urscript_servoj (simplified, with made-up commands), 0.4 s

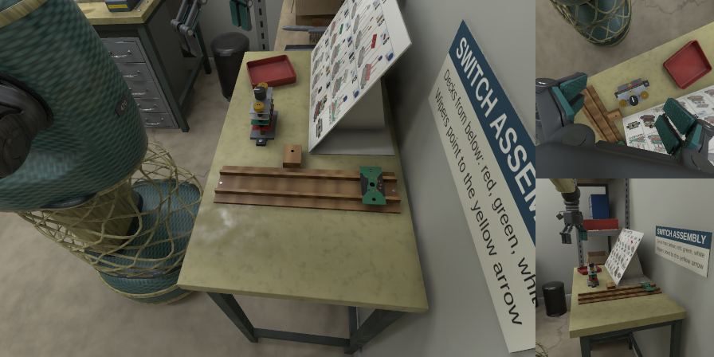R joints 156 23 54 123 -36 -66 110, 479 8 231, -1 0 -100, 67 74 0, 112. Torso joints 427. Camera 643 -550 521, -11 59 -80, 99 7 -8
servoj([2.7255, 0.4019, 0.9475, 2.1495, -0.6255, -1.1463, 1.9128])
rq_move(1)
set_torso([0.427])

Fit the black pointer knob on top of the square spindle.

halt
